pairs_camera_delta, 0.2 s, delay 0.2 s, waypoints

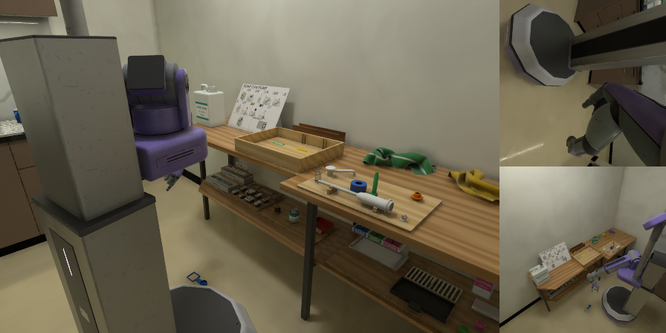R -381 83 1387, -55 71 45, 0 53 -85, 37, tips 15 9 122, 15 86 123, 6 37 87, -9 32 79, -18 32 70. Base. Camera 1254, -2 -93 -37

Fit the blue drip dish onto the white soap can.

position x=+1 y=+21 z=+8 rotation rx=+0.1 ry=-0.2 rz=+0.0 thumb thumb_x=+0 thumb_y=+1 thumb_z=+0 index index_x=+0 index_y=+0 index_z=+0 middle middle_x=+0 middle_y=+0 middle_z=+0 ring ring_x=+0 ring_y=+0 ring_z=+0 little little_x=+0 little_y=+0 little_z=+0 | base forward=+0 left=+0 turn_left=+0.1
